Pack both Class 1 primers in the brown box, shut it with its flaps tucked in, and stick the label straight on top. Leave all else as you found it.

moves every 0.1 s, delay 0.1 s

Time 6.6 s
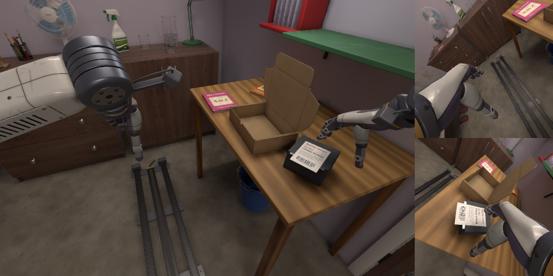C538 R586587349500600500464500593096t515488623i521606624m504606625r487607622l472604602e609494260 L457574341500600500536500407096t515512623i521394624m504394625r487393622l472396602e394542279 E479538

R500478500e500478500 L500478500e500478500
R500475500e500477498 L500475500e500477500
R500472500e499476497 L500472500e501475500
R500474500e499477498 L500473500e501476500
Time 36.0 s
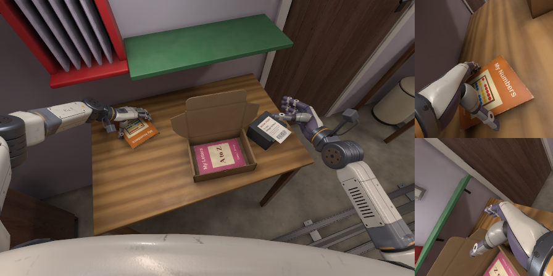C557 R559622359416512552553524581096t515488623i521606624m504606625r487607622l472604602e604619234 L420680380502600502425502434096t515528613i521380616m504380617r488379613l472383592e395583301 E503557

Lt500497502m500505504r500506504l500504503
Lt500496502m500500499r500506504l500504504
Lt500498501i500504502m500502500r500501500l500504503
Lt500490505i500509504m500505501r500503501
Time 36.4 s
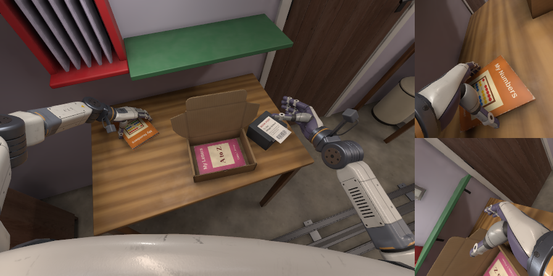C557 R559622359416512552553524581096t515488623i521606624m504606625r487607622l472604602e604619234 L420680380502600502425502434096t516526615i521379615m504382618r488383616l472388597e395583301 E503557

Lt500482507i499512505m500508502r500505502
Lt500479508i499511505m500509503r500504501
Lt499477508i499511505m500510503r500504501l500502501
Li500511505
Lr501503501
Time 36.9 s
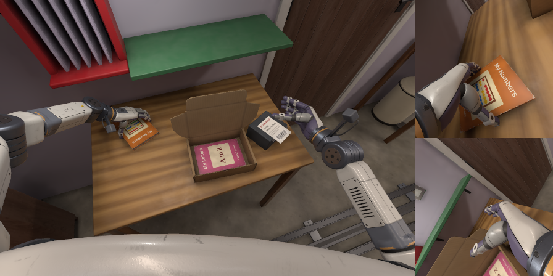C557 R559622359416512552553524581096t515488623i521606624m504606625r487607622l472604602e604619234 L419680380502600501425502434096t516524617i521383617m504383619r487383616l472391598e394583302 E503557

hold
Lt498479506m500511503
hold
hold
hold
Lt497481506i500513505r501505502
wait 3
L500494500
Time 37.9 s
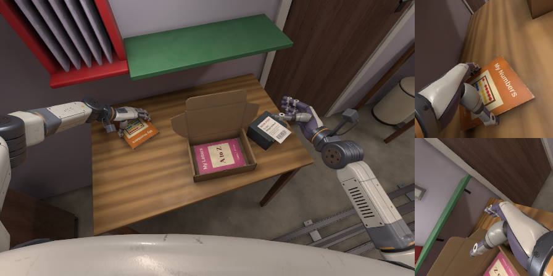C557 R559622359416512552553524581096t515488623i521606624m504606625r487607622l472604602e604619234 L420680380502600502425502434096t516523617i521383617m504383620r488383615l472392599e394583302 E503557

L501487498
L505484491502498498500
L511485481504495496500
L518487468506493494500t497482506i500511504m501512503r500505502
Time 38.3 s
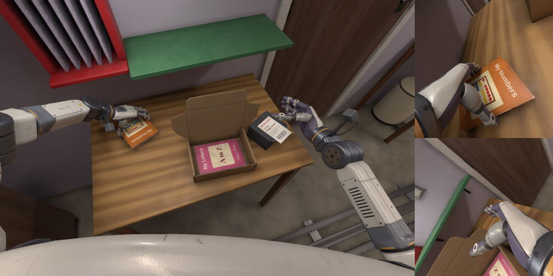C557 R559622359416512552553524581096t515488623i521606624m504606625r487607622l472604602e605619233 L421676377503600503426504433096t515523617i521383617m504383620r488383615l472392599e387577297 E503557

L524486461508491492500
L528486456508489492500
L531486456507488492500
L533487458505488493500
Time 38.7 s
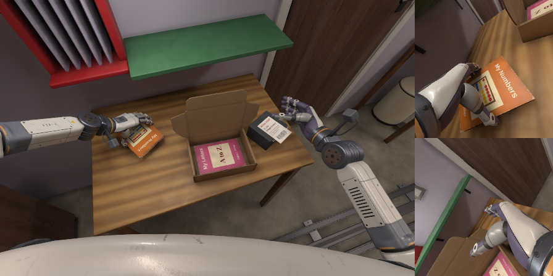C557 R559622359415512552553524581096t515488623i521606624m504606625r487607622l472604602e605619234 L431670362512598515438519424096t514524617i521383617m504384620r488383616l472392599e375574285 E503557

L534487459504488494500e490497485
L536486461503487495500
L538486462502486496500t499481506
L539487465500485497500
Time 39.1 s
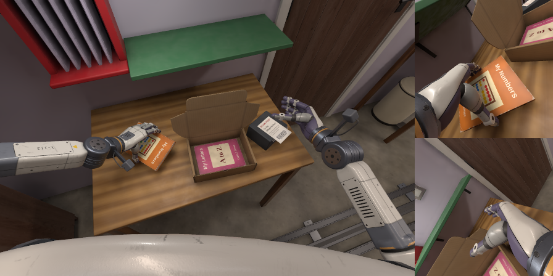C557 R559622359416512552553524581096t515488623i521606624m504606625r487607622l472604602e605619234 L445665346516596523455528415096t514524617i521384618m504384620r488383616l472392599e372574280 E503557

L541486468499485497500
L542486474498485498500e518518517
L545486477497484499500e527522525
L547487484496484501500t499482506r500505502e537526531
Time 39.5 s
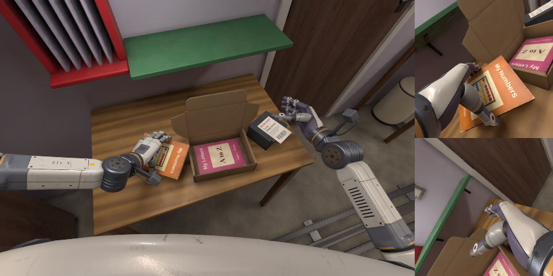C557 R559622359416512552553524581096t515488623i521606624m504606625r487607622l472604602e605619234 L463659333514596525475528407096t515524617i521383617m504384620r488383616l472392599e379581286 E503557

L549488490495484502500e546530532
L551490497495484502500e555531533
L552492503496484502500e562529531
L552494511498485503500e566525527
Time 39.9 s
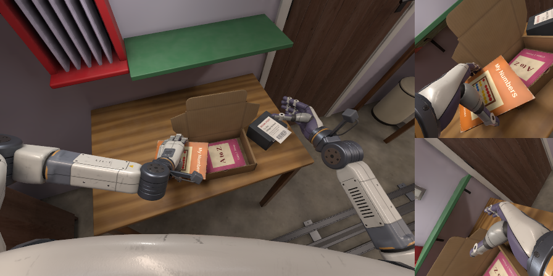C557 R559622359416512552553524581096t515488623i521606624m504606625r487607622l472604602e604620234 L482655329508598521497521402096t516524617i521383617m504384620r488384616l472392599e400593299 E503557

L554496516499486504500e570522522
L552500519500488504500e569517517
L548502521501489503500e564512511
L539502519502492502500t498483505r500506502e551507506
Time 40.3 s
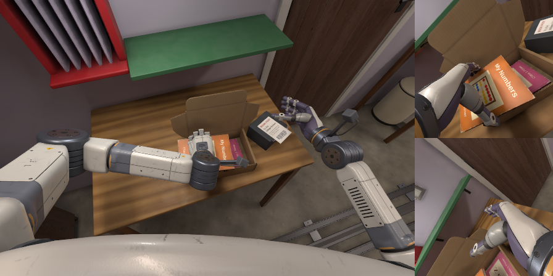C557 R559622359416512552553524581096t515488623i521606624m504606625r487607622l472604602e604620234 L503655336499598520515520403096t516524617i521384617m504384620r488384616l472392599e428601306 E503557

L528501514502494502500e537504503
L514500507502497501500
hold
hold
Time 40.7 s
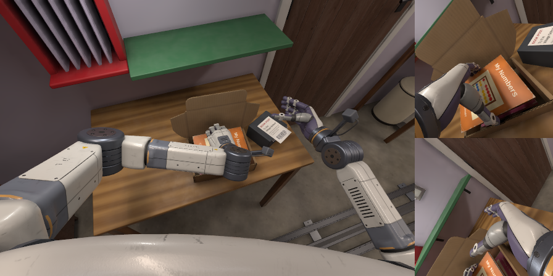C557 R559622359416512552553524581096t515488623i521606624m504606625r487607622l472604602e604619234 L513655341495598522522522405096t517523617i521383617m504383620r488384616l472392599e438602307 E503557

Lt496484505
hold
L500505504
L498515510
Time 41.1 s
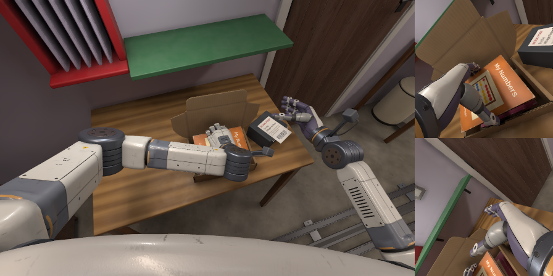C557 R559622359416512552553524581096t515488623i521606624m504606625r487607622l472604602e604619234 L513656341495597522522522405096t516523617i521383617m504383620r488384616l472392599e438602307 E503557

L497525511
L498531506t495484505r500506503e504507494
L500530501
L500524499
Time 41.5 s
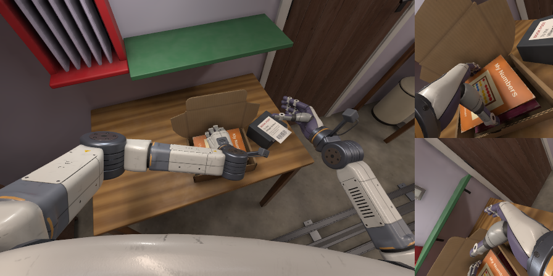C557 R559622359416512552553524581096t515488623i521606624m504606625r487607622l472604602e605619234 L512667345495598522521522405096t516523617i521383617m504383620r488384616l472392599e440605305 E503557

L500514500t496485505i501511504r500508503
L500506500
hold
hold
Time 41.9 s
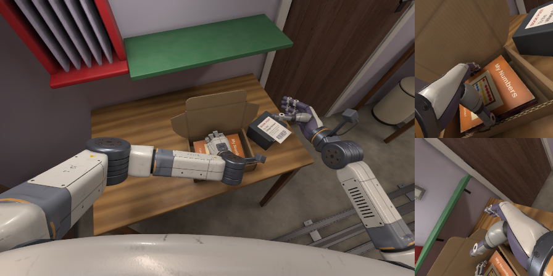C557 R559622359416512552553524581096t515488623i521606624m504606625r487607622l472604602e604619234 L512672345495597522521522405096t515524617i522384618m504384620r488384616l472392599e440607303 E503557

hold
Lt498492503i500505502m500506501r500504502
Lt501500500i499500500m500500501r500500501
Lt501502498i500498498m500498498r500498498l500498498
Lt501503498i500497498m500498498r500497498l500497498
Lt497502498i500499499m500496496r500496496l500493495
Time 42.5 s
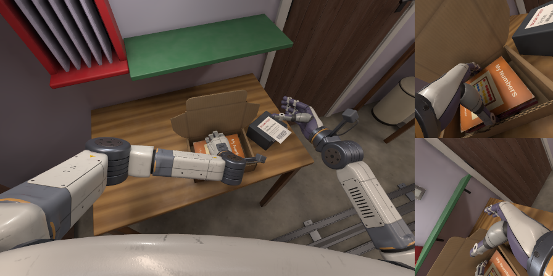C557 R559622359416512552553524581096t515488623i521606624m504606625r487607622l472604602e604619234 L512672345495597522521522405096t516525616i521383617m504383620r488383616l472391598e440607303 E503557

Lt499501499i500499500m500497498r500497498l500493495
Lr500499499
Lt501500500m500498499
L500496500
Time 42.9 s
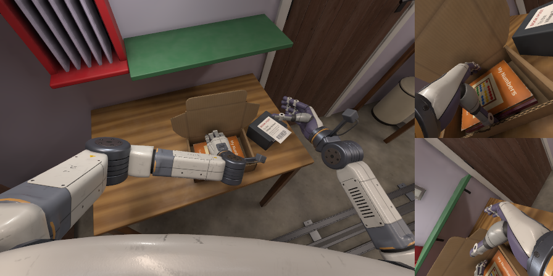C557 R559622359416512552553524581096t515488623i521606624m504606625r487607622l472604602e604619234 L512672345495597522522522405096t515527615i521381616m504381618r488379613l472383593e440607303 E503557

L500487500
L500476500
L500467500e494487510
L498467499501501500500e493487510
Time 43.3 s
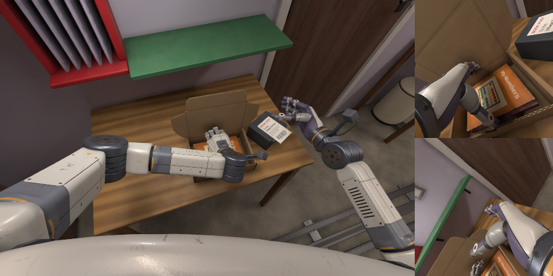C557 R559622359416512552553524581096t515488623i521606624m504606625r487607622l472604602e604619234 L512664345495597522522522405096t515527615i521381616m504380617r488380613l472383593e439604306 E503557

L497472497504502499500e490491507
L494477492509503497500t500499500e486496502
L491472487516505495500m500501500e480496501
L489467485522505494500e480495501
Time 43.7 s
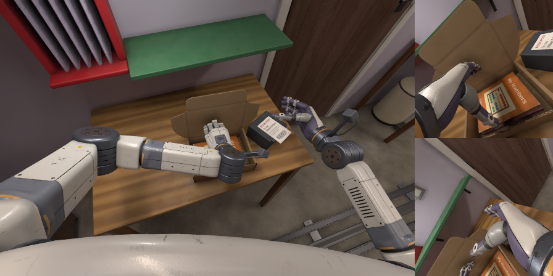C557 R559622359415512552553524581096t515488623i521606624m504606625r487607622l472604602e604619234 L510651342500594535518534408096t515526615i521381616m504379617r488380613l472383593e432601307 E503557

L489463487525505495500e485493502
L491459494526503498500e493491505
L495457502526501501500e499495503
L500458511525498504500e504504498
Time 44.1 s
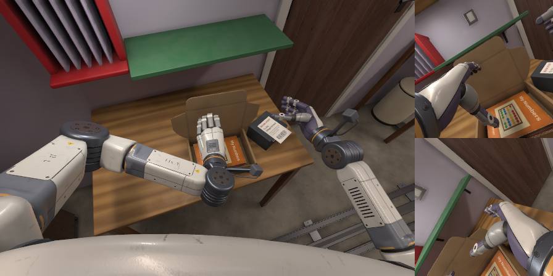C557 R559622359416512552553524581096t515488623i521606624m504606625r487607622l472604602e605619234 L507634341506576565516563424096t515526615i521381616m504380617r488380613l472383593e429598309 E503557

L504459521523495507500e509511494
L507467531518492509500e514515492
L509480539513490510500e520517490
L509495540508490509500e521517488
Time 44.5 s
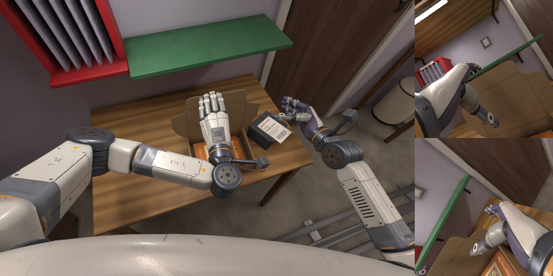C557 R559622359416512552553524581096t515488623i521606624m504606625r487607622l472604602e605620234 L509620353491556582513582445096t515526615i521381616m504380617r488380613l472383593e434603306 E503557

L507507533504493507500e518516488
L504510522501496504500e511511491
L501507510e504506495
hold
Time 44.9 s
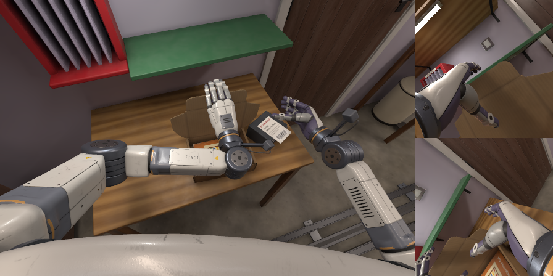C557 R559622359416512552553524581096t515488623i521606624m504606625r487607622l472604602e604620234 L510622362481553583512585448096t515526615i521381616m504380617r488380613l472383593e439608302 E503557

hold
hold
L501507500501500500500t500503498i500497497m500497498r500498498l500498498
L501514500502500500500i500497497
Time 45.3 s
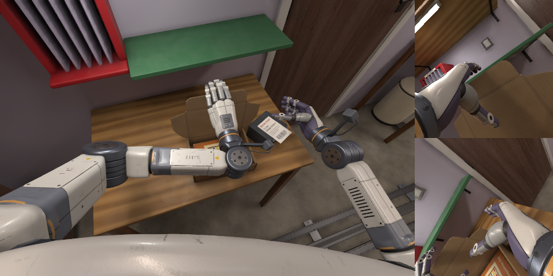C557 R559622359416512552553524581096t515488623i521606624m504606625r487607622l472604602e604619234 L510623362481553583512585449096t515526615i521381616m504380616r488379613l472383592e439608302 E503557

L501517499502501501500t500502499i500498498r500498498
L500515498503501501500l500499499
L502511492504500501500e503509491
L503507486505500501500e504513485
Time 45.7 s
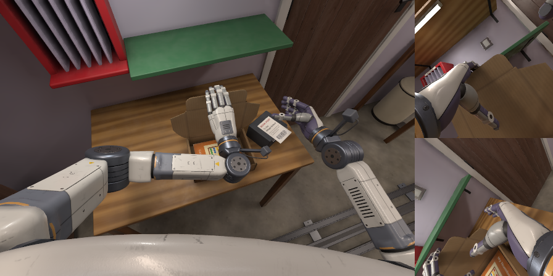C557 R559622359416512552553524581096t515488623i521606624m504606625r487607622l472604602e605619234 L510629361481549585510587453096t515528614i521378613m504377615r487377611l471381591e441611299 E503557

L504505483506500501500e504516482
L504506484506500501500e504516481
L503508488507500502500e505514484
L502510492507500502500i500502502e505510486
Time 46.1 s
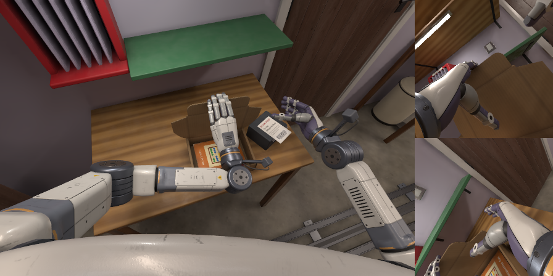C557 R559622359416512552553524581096t515488623i521606624m504606625r487607622l472604602e605619234 L512631355480541589509591460096t515528614i521376612m504377615r487377611l471381590e442617292 E503557

L501514494507500502500i500503503e506509487
L501517493506500502500i500506504e507509487
L501522491504500501500i500509506
L501528491i500512508r500504503
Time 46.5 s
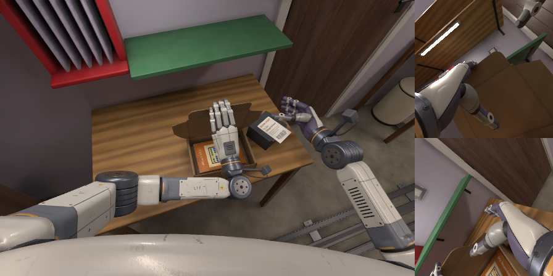C557 R559622359416512552553524581096t515488623i521606624m504606625r487607622l472604602e605620235 L513634352480530593507595471096t515529613i521369608m504375614r487372608l471380589e445621288 E503557

L501532492496500500500i500515509m500503501r500506504l500502502
L500533493492499500500i500518511r500509506
L500525495490499499500i500516508r500506503
L500521496489500498500i500512506r500502501
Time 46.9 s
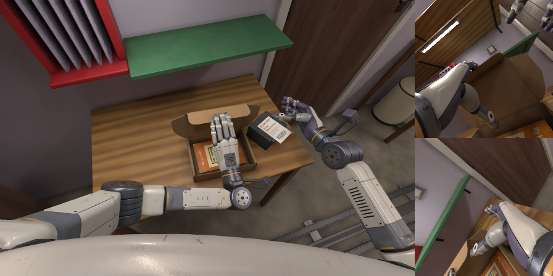C557 R559622359416512552553524581096t515488623i521606624m504606625r487607622l472604602e604619233 L514645347480536591508593465096t515529613i521379614m504377614r487379612l471382591e447623282 E503557

L499517500489500498500m499501501
L498515504490500498500i500509504m499501501r500499499
L498511505492500499500r500498499
Li499507503
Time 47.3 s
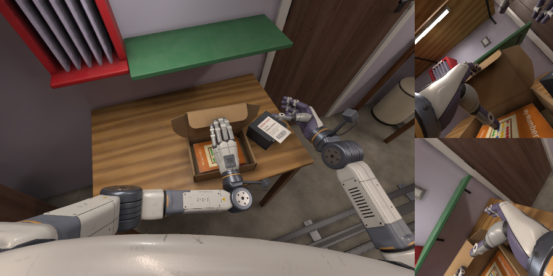C557 R559622359416512552553524581096t515488623i521606624m504606625r487607622l472604602e604619234 L513650347481547586510588454096t515528614i521382616m504378615r487379612l471382591e447624281 E503557

hold
Li499504502m501500500
hold
L500498498497500499500t500493505i500511507m500512508r500512508l501510508
